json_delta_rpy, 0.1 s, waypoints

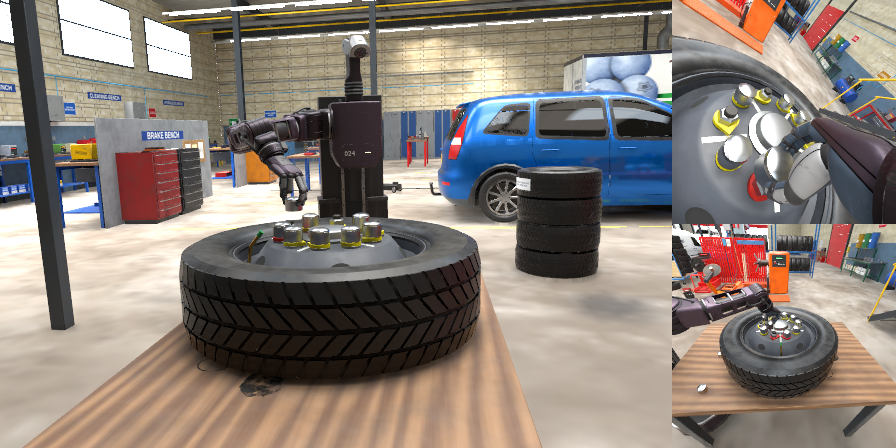R 612 -235 292, -1 1 -100, 72 69 0, 37, tips 12 14 104, 20 65 105, 5 63 105, -9 36 47, -18 35 42. Base. Camera 1972 -243 463, -98 8 -17, 9 100 -3

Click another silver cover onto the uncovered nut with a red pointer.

{"arm": {"position": {"x": 15.5, "y": -12.6, "z": -10.6}, "rotation": {"roll": -0.3, "pitch": -0.5, "yaw": -0.6}, "grip": 0.29, "thumb": {"thumb_x": 1.3, "thumb_y": 11.0, "thumb_z": -1.4}, "index": {"index_x": -0.4, "index_y": -7.5, "index_z": -0.9}, "middle": {"middle_x": 0.0, "middle_y": -5.5, "middle_z": -1.2}, "ring": {"ring_x": -0.3, "ring_y": -0.6, "ring_z": 0.7}, "little": {"little_x": 0.3, "little_y": 0.0, "little_z": 0.0}}, "base": {"forward": 0.6, "left": -0.7, "turn_left": 0.0}}
